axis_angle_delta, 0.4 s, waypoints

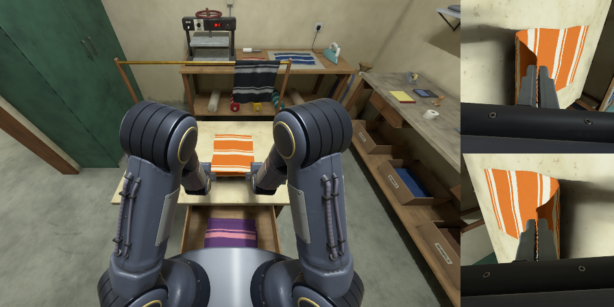R 486 -104 946, 69 2 -72, -72 0 -69, 2. L 485 100 946, 69 -3 -72, 72 0 69, 2. Base. Head 0 50. Camera 50 0 1599, 64 0 -77, 0 -100 0

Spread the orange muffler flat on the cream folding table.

right position: -4.6 0.1 -5.5; rotation: -0.08 0.99 -0.08 6.0; gripper: 0.0
left position: -4.6 0.0 -5.6; rotation: 0.14 0.99 0.10 6.3; gripper: 0.0
base: 0.0 0.0 0.0
head: 0.1 0.0
